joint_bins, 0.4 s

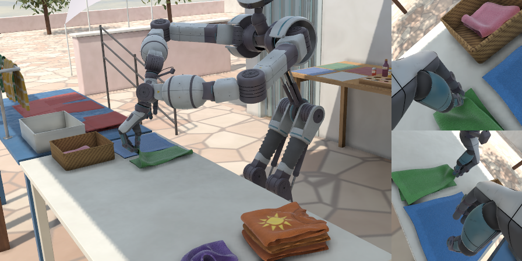R joints 125 52 -111 115 70 -47 37, 688 -136 147, -7 -4 -100, 82 57 -8, 40, tips 21 28 153, 30 88 154, 6 88 154. L joints 100 28 -82 77 58 -68 45, 881 70 70, -18 3 -98, -97 13 18, 0, tips 22 -51 153, 31 -64 155, 5 -62 153. Torso joints 452. Base. Camera 1637 1887 747, -48 -82 -30, -85 52 -5

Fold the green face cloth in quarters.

128 128 128 128 128 128 128 87 128 128 128 128 128 128 128 128 128 124 116 128 106 137 129 110 0 128 128 128 128 128 128 128 128 128 128 128 128 128
